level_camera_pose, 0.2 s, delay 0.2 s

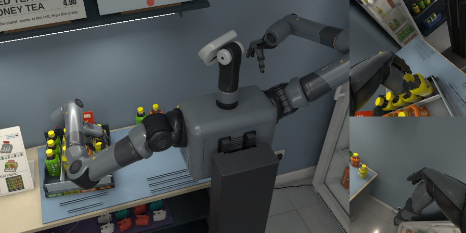R 315 979 1448, 0 100 0, -28 0 96, 96, tips 17 -13 122, 29 106 123, 6 107 125, -18 107 121. L -368 1258 1240, 2 100 1, -96 2 -29, 19, tips 16 -30 123, 25 -65 124, 6 -65 124, -13 -42 57. Camera 1476, -2 66 75, 100 3 0
R579745612500600500472500596096t500500500i500500500m500500500r500500500 L408815560502600501404502471019t500500500i500500500m500500500r500500500

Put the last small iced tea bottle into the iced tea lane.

L408825561501600501404502471004t503476491i499513496m500513495
